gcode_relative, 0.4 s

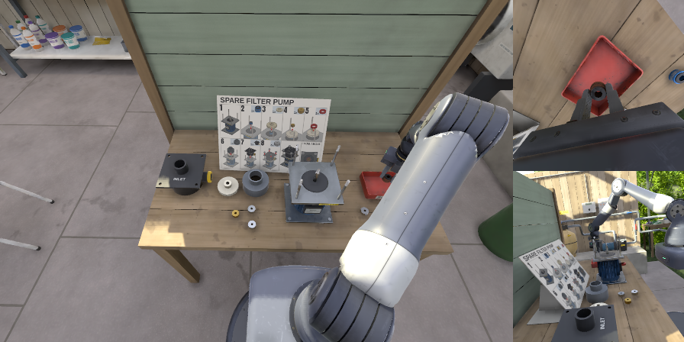R 532 -322 74, 0 1 -100, -57 -82 -1, 29. Base. Camera 15 155 800, 59 2 -81, 4 -100 0

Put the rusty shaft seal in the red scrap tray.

G91 G1 X1.2 Y0.9 Z-30.6 A0.0 B0.0 C0.0 S0.4
